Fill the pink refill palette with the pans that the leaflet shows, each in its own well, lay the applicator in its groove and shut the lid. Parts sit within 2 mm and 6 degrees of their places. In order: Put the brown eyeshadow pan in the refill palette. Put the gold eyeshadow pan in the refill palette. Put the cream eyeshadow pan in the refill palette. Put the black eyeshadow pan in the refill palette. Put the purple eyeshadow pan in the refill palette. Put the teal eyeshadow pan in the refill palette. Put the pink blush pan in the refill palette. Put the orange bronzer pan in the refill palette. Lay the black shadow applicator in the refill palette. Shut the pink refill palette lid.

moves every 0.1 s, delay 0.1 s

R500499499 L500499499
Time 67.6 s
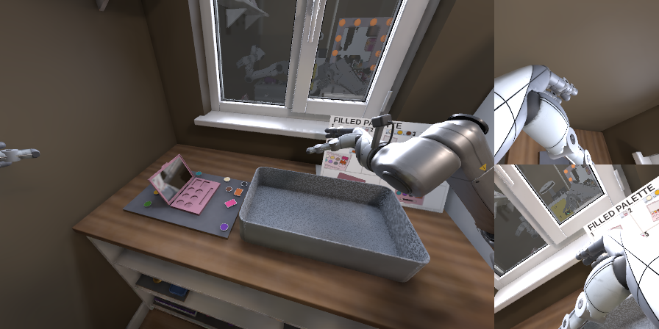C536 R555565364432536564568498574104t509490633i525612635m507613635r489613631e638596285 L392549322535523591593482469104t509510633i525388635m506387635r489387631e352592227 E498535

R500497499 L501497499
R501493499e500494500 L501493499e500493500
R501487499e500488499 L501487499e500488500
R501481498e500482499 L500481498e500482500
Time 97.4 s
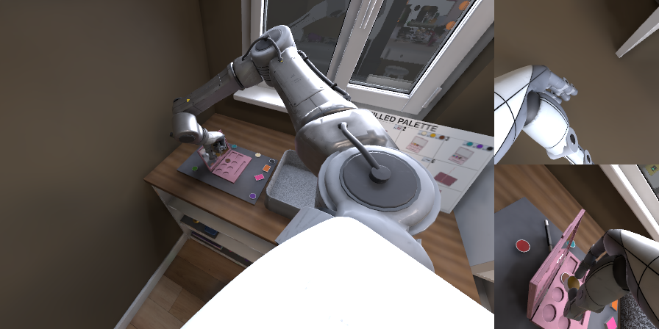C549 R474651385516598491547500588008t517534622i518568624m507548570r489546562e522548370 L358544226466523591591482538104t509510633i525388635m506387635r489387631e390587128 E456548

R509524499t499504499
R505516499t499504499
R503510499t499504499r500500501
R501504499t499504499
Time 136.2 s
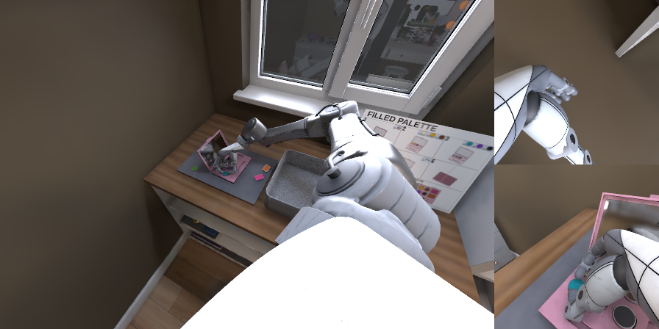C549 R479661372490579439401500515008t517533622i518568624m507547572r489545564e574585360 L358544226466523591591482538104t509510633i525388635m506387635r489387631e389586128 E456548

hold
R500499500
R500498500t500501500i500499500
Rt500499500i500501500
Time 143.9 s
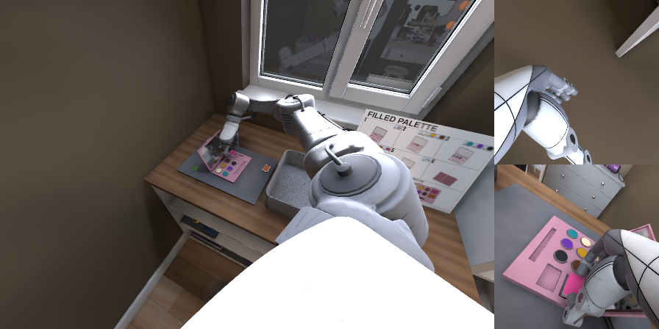C549 R485659403506600496450500414018t516528623i517574624m507549568r489547560e542584367 L358544226466523591591482538104t509510633i525388635m506387635r489387631e390586128 E456548

R500504498t500508498
R500504498t500509497
R501504499t500509497
Rt500509497
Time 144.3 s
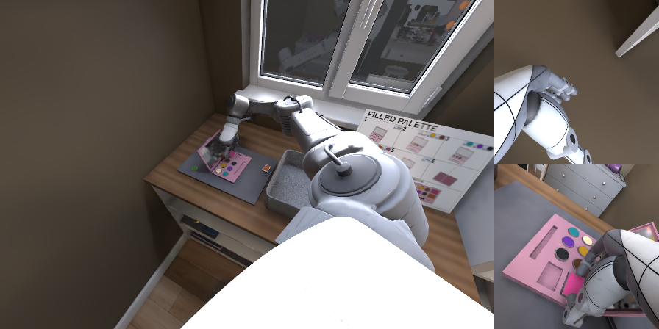C549 R485661403506600496450500414018t516527622i517574623m507549568r489547560e541585367 L358544226466523591591482538104t509510633i525388635m506387635r489387631e390586128 E456548

R501503499t500509498
Rt500509498i501492498
Rt500509498
Rt500507499i501494499
R501502499t500502500i500498500
R501501499t500499500i500501500
hold
R501500500t500499500i500502500
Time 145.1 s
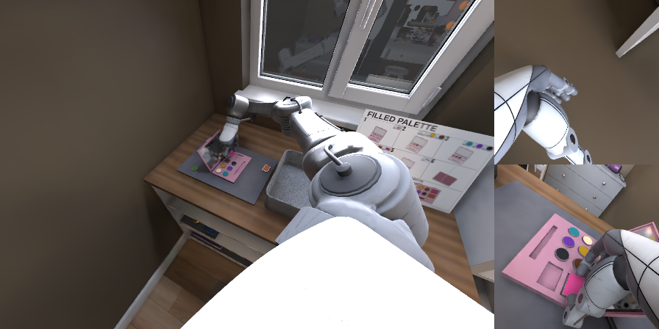C549 R485661403506600496450500414019t516526622i518574623m507549568r489547560e541585367 L358544226466523591591482538104t509510633i525388635m506387635r489387631e389586128 E456548

Rt500498500
R501499499t499497500i499503500
hold
Rm500499502r500499502
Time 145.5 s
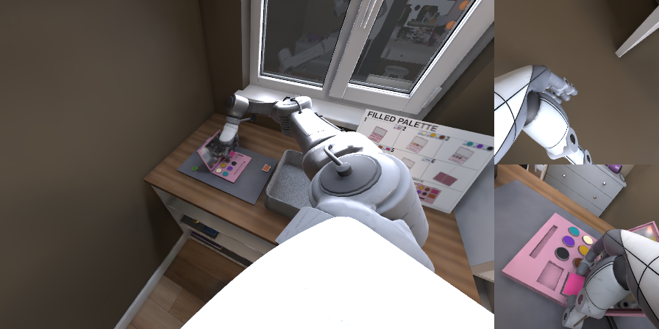C549 R485661402506600496450500414023t515524622i517577623m507549568r489547560e542585367 L358544226466523591591482538104t509510633i525388635m506387635r489387631e390586128 E456548

Rt500502500i500499501m500498513r500497511
Rt501505500i501496501
Rt501505500i501495500
Rt501505500i501494500
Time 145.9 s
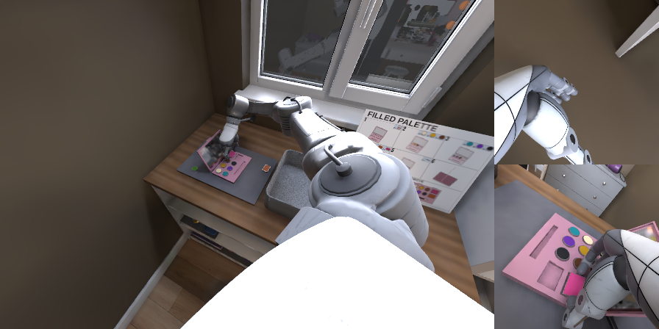C549 R485661402506600496450500414019t516526622i517575624m507547580r489544570e542585367 L358544226466523591591482538104t509510633i525388635m506387635r489387631e390586128 E456548

Rt500502499i500498499
Rt500505499i500495498m500500498r500500498
Rm500500496r500500497
Rt501506499i501494499r500500497
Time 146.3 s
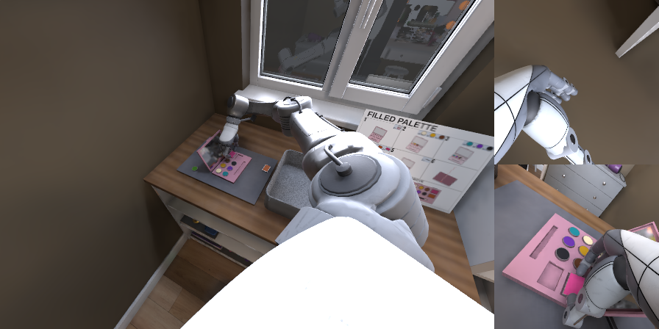C549 R485661403506600496450500414017t516527622i517574624m507547578r489544569e542585367 L358544226466523591591482538104t509510633i525388635m506387635r489387631e390586128 E456548

Rt501507498i501494498m500500497r500500497
Rt500508498i501493498m500500497r500500497
Rt501509498i501492497m500500497r500500497
Rt501509498m500500497r500501497
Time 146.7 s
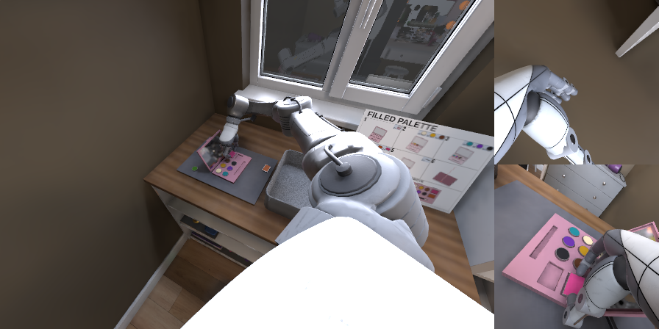C549 R485661403506600496450500414017t516527622i518574624m507547574r489544565e542585367 L358544226466523591591482538104t509510633i525388635m506387635r489387631e390586128 E456548

R502500499t501509498m500500497r500501497
R503500498t500509498m500500497r500501497
R503501498t500509498m500500497
R502502499t500508498i501493498m500501497r500501498
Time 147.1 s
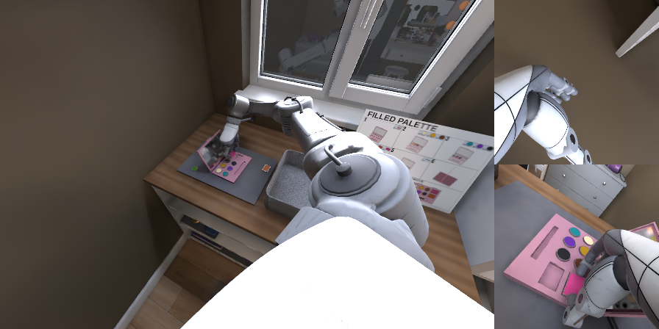C549 R486661402506600496450500414017t516527622i517574624m507547570r489545562e543585367 L358544226466523591591482538104t509510633i525388635m506387635r489387631e390586128 E456548

Rt500505499i500496499
Rt501506499i501495499r500501500
Rt500507498i501494498
Rt500508498i501493498
Rt501506498i501495498
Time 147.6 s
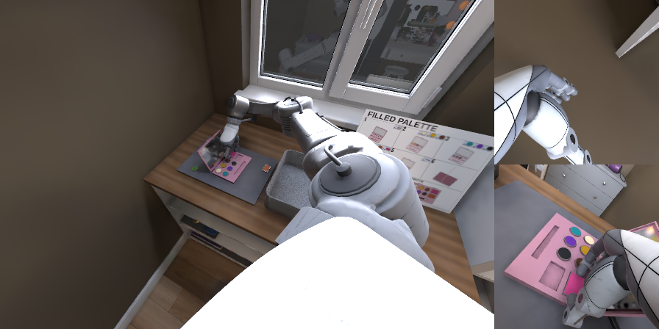C549 R486662402506600496450500414018t516527622i517574624m507548568r489546561e542585367 L358544226466523591591482538104t509510633i525388635m506387635r489387631e390586128 E456548

R501499499t500502500i500498500
R501498499t500499500i500501500
hold
R501498499t500498500i500502500
Rt500497500i500504500m500499504r500499503
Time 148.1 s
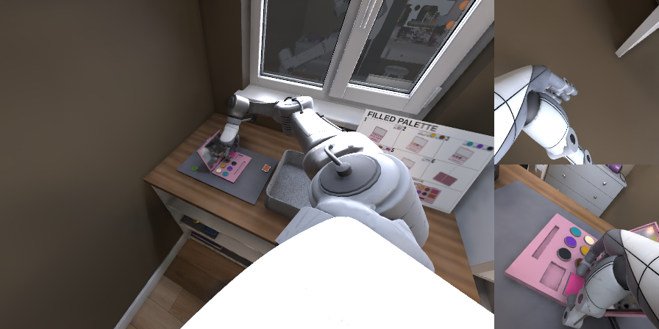C549 R486661402506600496450500414019t516526622i517575624m507548568r489546561e543585367 L358544226466523591591482538104t509510633i525388635m506387635r489387631e390586128 E456548

Rm500499507r500498506
Rm500499508r500498507
Rm500500507r500499506
R501498499t500498500i500501500
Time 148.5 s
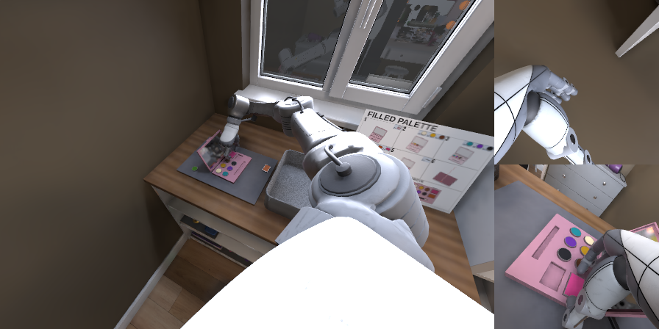C549 R486661402506600496450500414023t515524622i517578624m507547577r489544569e543585367 L358544226466523591591482538104t509510633i525388635m506387635r489387631e390586128 E456548

R501495499t499496500i499504500r500500502
R503490498i499503500m500500501
R509484495500500499500r500500501
R518481492499500498500
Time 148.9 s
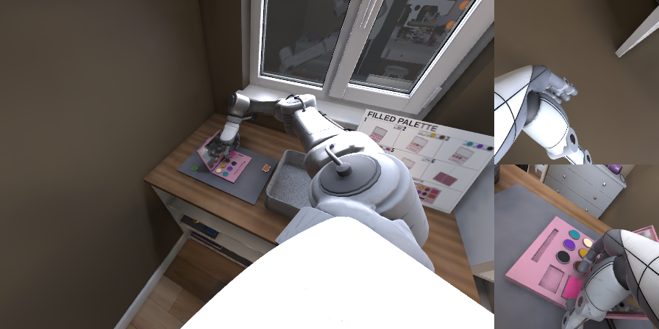C549 R488657401507600497450501414028t515520622i516581624m507547580r489544571e546582367 L358544226466523591591482538104t509510633i525388635m506387635r489387631e390586128 E456548

R528481487498500497500
R534482483497500496500
R533484483496500496500
R528488486497500496500
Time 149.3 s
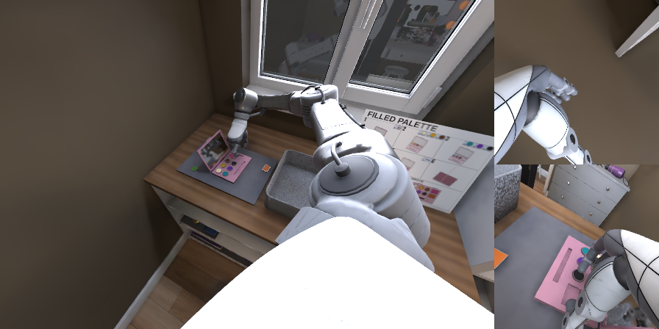C549 R500650395512599494450501413028t515520622i516581624m507547580r489544571e560575367 L358544226466523591591482538104t509510633i525388635m506387635r489387631e389587128 E456548

R519491490498500497500
R512495493498500498500
R505497496
hold
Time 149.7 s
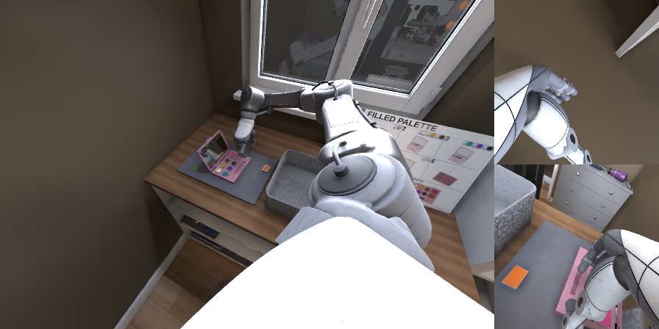C549 R506648392515599492450500413028t515520622i516581624m507547580r489544571e565572366 L358544226466523591591482538104t509510633i525388635m506387635r489387631e389586128 E456548

hold
R501499499
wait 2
R502499499 B500500501
R505499499500501500500 B502500502
R508499498 B504501503
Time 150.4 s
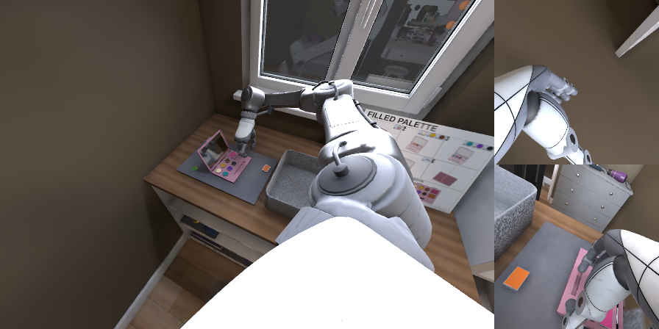C549 R506648392515599491450500414028t515520622i516581624m507547580r489544571e566572366 L358544226466523591591482538104t509510633i525388635m506387635r489387631e389586128 E456548

R511500497500501500500 B505502505
R514500495500501500500 B507502507
R518499494500502500500 B509502509
R521499494500502500500 B510503510
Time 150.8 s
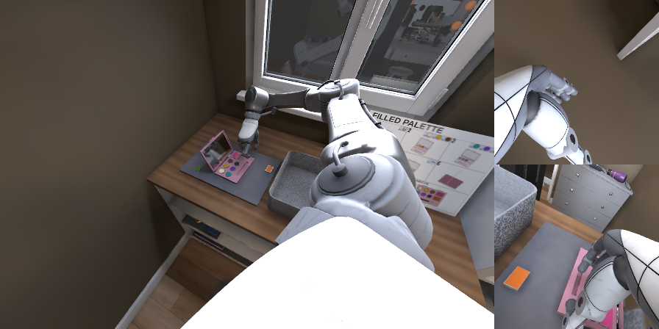C549 R511648391515599491448500414028t515520622i516581624m507547580r489544571e571570365 L358544226466523591591482538104t509510633i525388635m506387635r489387631e389586128 E456548

R524500493500502500500 B511503511
R526499491500502500500e521489493 B513503512
R529499491500503500500e522488492 B514504513
R530499491499503500500e522487490 B515505514
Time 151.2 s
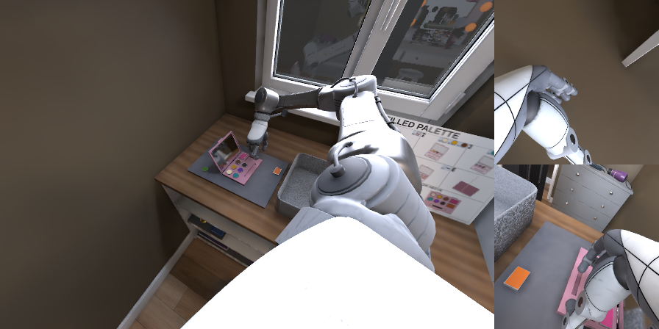C549 R521648388515599491446501416028t515520622i516581624m507547580r489544571e580565362 L358543226466523591591482538104t509510633i525388635m506387635r489387631e389586128 E456548

R531499489499503500500 B515504514
R531499488500503500500 B516504515
R532499488500503500500 B516505515
R532499489500503500500 B516505515
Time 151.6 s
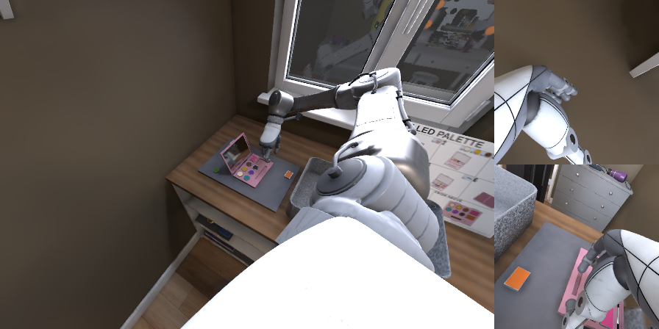C549 R534648384514599490442500419028t515520622i516581624m507547580r489544571e589560357 L358544226466523591591482538104t509510633i525388635m506387635r489387631e389587128 E456548

R531499488500503500500 B516504515
R530499488500503500500 B515504515
R529499488499503500500 B514504514
R527499488 B514504513
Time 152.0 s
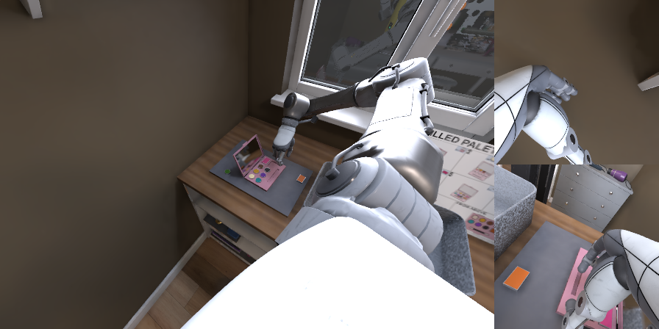C549 R547648379514599490438500421028t515520622i516581624m507547580r489544571e597553352 L358544226466523591591482538104t509510633i525388635m506387635r489387631e389587128 E456548

R524499489500502500500 B513503512
R521500491500502500500 B511503511
R519499491500502500500 B510503510
R517499491500502500500 B509503508
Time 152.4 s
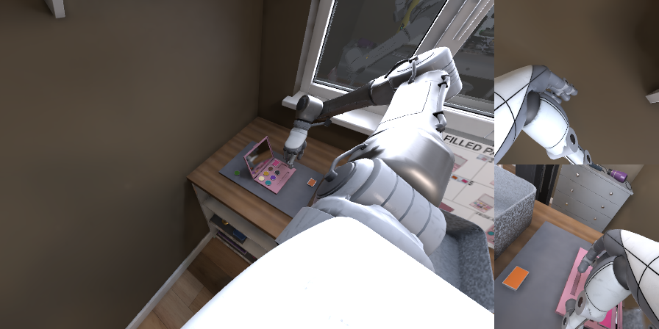C549 R557649375513598489436500423028t515520622i516581624m507547580r489544571e602548348 L358544226466523591591482538104t509510633i525388635m506387635r489387631e389587128 E456548

R513499493 B507502506
R510499495 B505501505
R507499497 B503501503
R504499498500501500500
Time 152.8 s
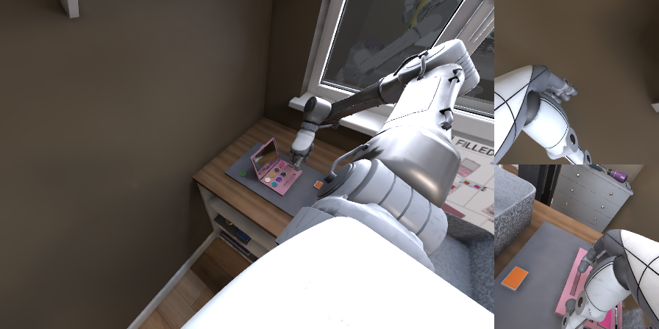C549 R562648373513598489435500424028t515520622i516581624m507547580r489544571e604545346 L358544226466523591591482538104t509510633i525388635m506387635r489387631e389587128 E456548

hold
R500499499
hold
hold
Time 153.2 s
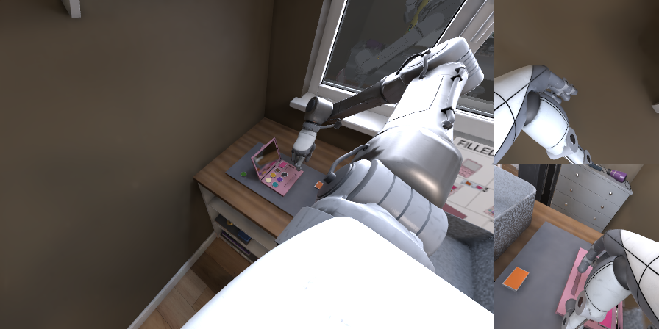C549 R562648373513598489434500425028t515520622i516581624m507547580r489544571e604545346 L357544226466523591591482538104t509510633i525388635m506387635r489387631e389587128 E456548

hold
hold
R502496498t500502500i500498500
R505494496t500503499i500497499
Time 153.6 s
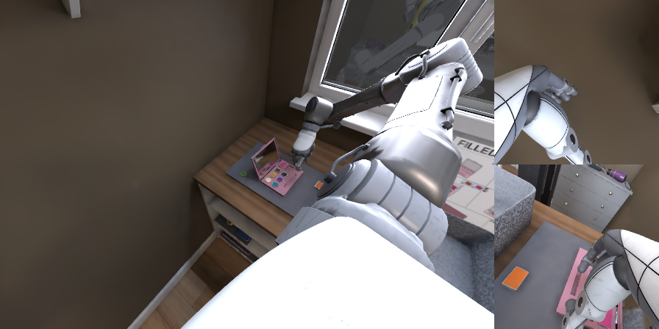C549 R563648373513598489434500425028t515520622i517581624m507547580r489544571e604545346 L357544226466523591591482538104t509510633i525388635m506387635r489387631e389587128 E456548

R511498490499500499500t500502500i500499500
R518505485497500497500
R525512481497499496500
R528516478497499496500
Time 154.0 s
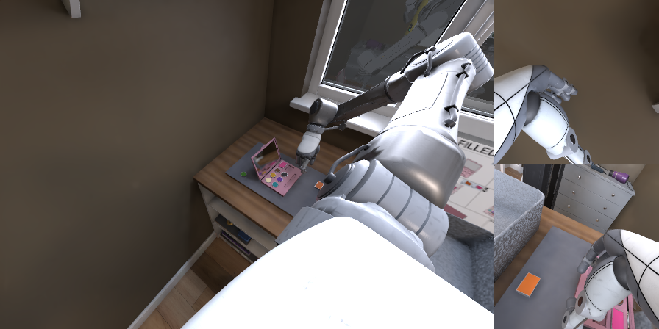C549 R571651366517597485435500424025t515522622i517580624m507547580r489544571e606543344 L357544226466523591591482538104t509510633i525388635m506387635r489387631e389587128 E456548

R526516479497500497500
R520514484497500497500
R513511489
R507509493
